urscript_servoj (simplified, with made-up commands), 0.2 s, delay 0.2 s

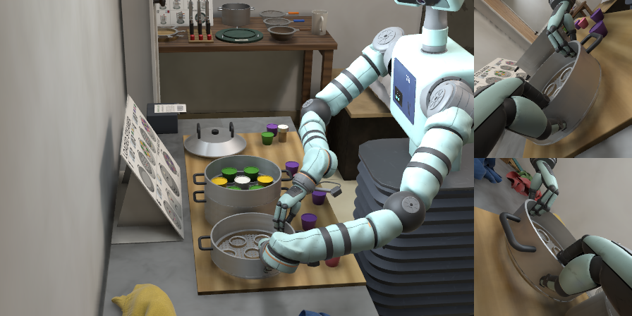R joints 59 2 -73 81 22 -67 83, 443 204 65, 24 19 -95, 77 56 31, 0, tips 13 35 104, 18 44 105, 7 45 106. L joints 37 48 -14 51 138 -104 -61, 508 370 64, 6 -29 -95, -19 94 -30, 0, tips 13 -33 104, 18 -43 106, 7 -44 105. Torso joints 283. Base. Camera 704 1670 999, -8 -89 -44, -100 9 1
right: servoj([1.0346, 0.0401, -1.2761, 1.4072, 0.3867, -1.1706, 1.4496])
right: rq_move(255)
right: set_thumb([0.013, 0.035, 0.104])
right: set_index([0.018, 0.044, 0.105])
right: set_middle([0.007, 0.045, 0.106])
left: servoj([0.6426, 0.8445, -0.2374, 0.8872, 2.4088, -1.8213, -1.0585])
left: rq_move(255)
left: set_thumb([0.013, -0.033, 0.104])
left: set_index([0.018, -0.043, 0.106])
left: set_middle([0.007, -0.044, 0.105])
set_torso([0.283])
set_base([0.000, 0.000, 0.0000])

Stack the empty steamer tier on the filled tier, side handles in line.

right: servoj([1.1089, 0.0633, -1.1701, 1.5496, 0.5583, -1.3594, 1.4279])
right: set_thumb([0.017, 0.064, 0.088])
right: set_index([0.016, 0.023, 0.094])
right: set_middle([0.004, 0.032, 0.099])
left: servoj([0.6470, 0.9594, -0.2267, 1.0660, 2.5082, -1.8541, -0.8734])
left: set_thumb([0.018, -0.065, 0.086])
left: set_index([0.016, -0.022, 0.095])
left: set_middle([0.005, -0.032, 0.098])
set_base([0.000, 0.000, -0.0002])
